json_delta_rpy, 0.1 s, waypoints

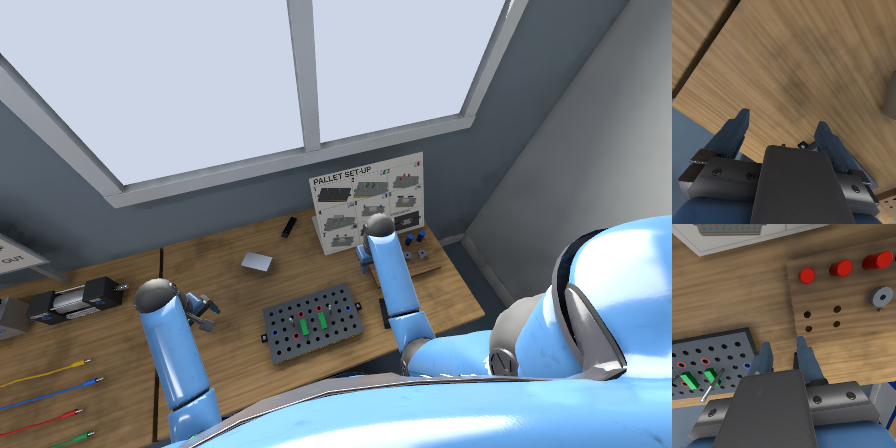R 443 -231 105, -1 1 -100, 5 -100 -1, 35. L 396 290 124, 0 0 -100, 64 -77 0, 94. Base. Camera 100 -19 901, 55 -16 -82, -27 -96 0

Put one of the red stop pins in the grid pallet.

{"right": {"position": {"x": 36.8, "y": -39.3, "z": -8.3}, "rotation": {"roll": -0.4, "pitch": -0.3, "yaw": 0.0}}, "left": {"position": {"x": 0.4, "y": -0.4, "z": -0.6}, "rotation": {"roll": 0.3, "pitch": 0.1, "yaw": -0.9}}, "base": {"forward": -0.2, "left": -0.4, "turn_left": 0.0}}
